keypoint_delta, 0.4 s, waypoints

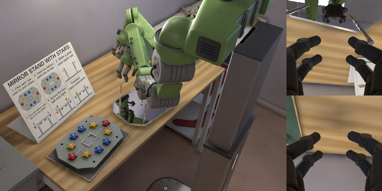R -42 1045 1622, -23 96 14, -49 1 -87, 44, tips 18 -30 146, 18 30 146, -18 29 146, -18 -30 146. L 3 1025 1391, -9 99 5, -53 0 -85, 44, tips 18 30 147, 18 -30 146, -18 -30 146, -18 30 146. Base. Camera 1172, 5 64 77, 100 -8 0

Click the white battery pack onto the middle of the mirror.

R498499497503500505499500497t500500500i500500500m500500500r500500500 L498499497504501503499501496t500500500i500500500m500500500r500500500 B503478495
